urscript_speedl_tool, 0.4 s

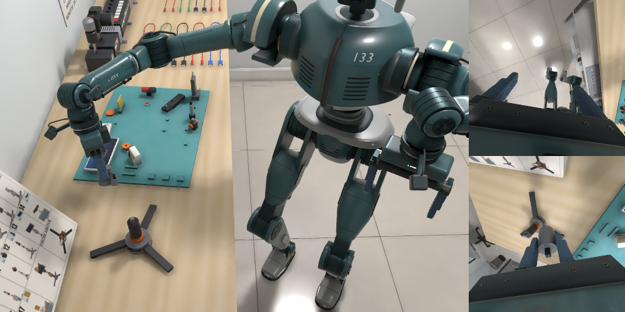R -336 834 765, 17 94 -28, -39 33 86, 32. L 311 653 532, 0 100 0, -85 0 53, 110. Base. Camera 1025, 0 71 70, 100 0 0

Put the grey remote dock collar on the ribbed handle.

speedl(in_tool([-0.051, -0.202, 0.101, -0.60, -0.40, 0.29]), a=5) # right
rq_move(255) # right
speedl(in_tool([0.000, 0.000, 0.000, 0.00, 0.00, 0.00]), a=5) # left
rq_move(0) # left
set_base([0.000, 0.000, 0.000])
